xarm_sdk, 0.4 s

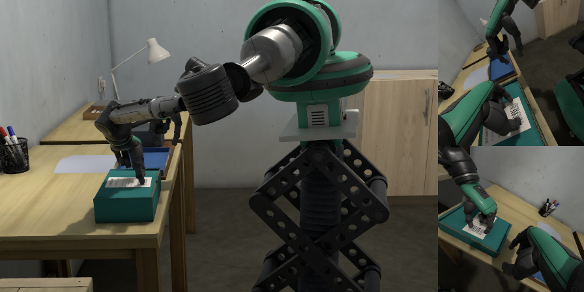R 396 83 139, -9 19 -98, 96 29 -3, 18, tips 15 24 125, 15 70 125, 7 43 75, -10 40 66, -21 39 60. L 415 212 79, -17 -13 -98, -36 93 -6, 23, tips 16 -21 124, 15 -73 126, 6 -43 75, -10 -40 66, -22 -39 59. Base. Camera -145 1412 520, 27 -92 -27, -96 -27 -2
right.set_servo_cartesian([396.2, 83.0, 138.6, -178.0, -11.8, 106.7])
right.set_gripper_position(158)
right.move_thumb(14.7, 23.8, 124.6)
right.move_index(14.8, 69.7, 125.2)
right.move_middle(6.7, 43.4, 74.7)
right.move_ring(-9.7, 40.0, 66.1)
right.move_little(-21.4, 39.0, 59.8)
left.set_servo_cartesian([415.3, 212.5, 79.3, -176.5, -11.8, -159.7])
left.set_gripper_position(201)
left.move_thumb(15.6, -20.6, 124.3)
left.move_index(15.1, -73.4, 125.7)
left.move_middle(6.3, -43.4, 74.7)
left.move_ring(-9.7, -40.1, 65.6)
left.move_little(-21.6, -39.1, 59.1)
base.move(0.0, 0.0, 0.0)

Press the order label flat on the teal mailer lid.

right.set_servo_cartesian([396.6, 83.1, 138.8, -178.0, -11.8, 106.7])
right.set_gripper_position(154)
right.move_thumb(14.8, 23.5, 124.5)
right.move_index(14.7, 69.2, 125.1)
right.move_middle(6.6, 43.5, 74.8)
right.move_ring(-9.7, 40.0, 66.2)
right.move_little(-21.1, 39.0, 60.1)
left.set_servo_cartesian([413.7, 216.7, 93.2, -176.2, -12.1, -159.8])
left.set_gripper_position(206)
left.move_thumb(13.6, -19.5, 124.1)
left.move_index(15.0, -73.1, 125.8)
left.move_middle(6.3, -43.9, 74.6)
left.move_ring(-9.8, -41.0, 66.1)
left.move_little(-21.4, -39.1, 59.0)
